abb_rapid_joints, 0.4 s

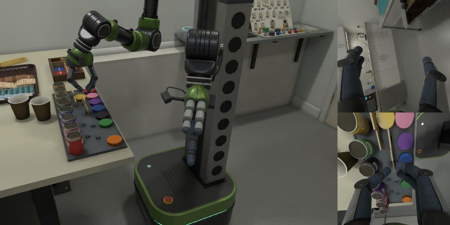R joints -38 5 112 -24 -85 -146, 460 19 857, -1 -1 -100, -100 2 1, 11, tips 0 -15 145, 12 13 146, -12 13 146. L joints 58 -9 134 0 -102 0, 323 600 952, 48 75 -46, -25 -38 -89, 126, tips 0 75 145, 12 -74 147, -12 -74 147. Torso joints 588. Base. Camera 573 1020 1306, -36 -79 -50, -91 41 3
T_ROB_R: MoveAbsJ [-38.0,5.0,111.9,-24.1,-84.9,-145.8], vmax, fine, tool0;
T_ROB_R: g_MoveTo 10.7;
T_ROB_R: Set_thumb [0.0,-14.6,145.2];
T_ROB_R: Set_index [11.5,13.1,146.1];
T_ROB_R: Set_middle [-11.5,13.2,146.3];
T_ROB_L: MoveAbsJ [57.6,-9.0,133.7,0.2,-101.7,-0.3], vmax, fine, tool0;
T_ROB_L: g_MoveTo 126.1;
T_ROB_L: Set_thumb [0.0,75.2,145.4];
T_ROB_L: Set_index [11.5,-74.1,146.5];
T_ROB_L: Set_middle [-11.5,-74.1,146.5];
Set_torso [587.9];
Set_base [0.0,0.0,0.0];

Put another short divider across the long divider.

T_ROB_R: MoveAbsJ [-38.9,4.8,109.4,-23.6,-81.7,-145.4], vmax, fine, tool0;
T_ROB_R: g_MoveTo 10.5;
T_ROB_R: Set_thumb [0.0,-14.7,145.1];
T_ROB_R: Set_index [11.5,12.5,146.2];
T_ROB_R: Set_middle [-11.5,12.6,146.3];
Set_base [0.0,-0.2,0.0];
